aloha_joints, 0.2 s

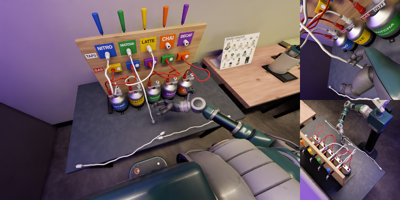R joints -21 59 -4 118 117 -40 31, 366 -130 218, -19 98 -12, 88 11 -46, 56, tips 15 11 124, 24 82 126, 6 82 125, -10 40 66, -22 39 59. Torso joints 731. Base. Head -16 56. Camera 120 -25 720, 54 -15 -83, -28 -96 0
[-0.372, 1.021, -0.078, 2.054, 2.037, -0.707, 0.544, 0.59, 0.015, 0.011, 0.124, 0.024, 0.082, 0.126, 0.006, 0.082, 0.125, -0.010, 0.040, 0.066, -0.022, 0.039, 0.059, 0.731, 0.000, 0.000, 0.000, -0.283, 0.978]

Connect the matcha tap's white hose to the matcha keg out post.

[-0.503, 0.850, -0.023, 2.003, 1.942, -0.607, 0.251, 0.59, 0.015, 0.011, 0.124, 0.024, 0.083, 0.126, 0.006, 0.083, 0.125, -0.010, 0.041, 0.066, -0.021, 0.040, 0.059, 0.731, 0.000, 0.000, 0.000, -0.283, 0.977]
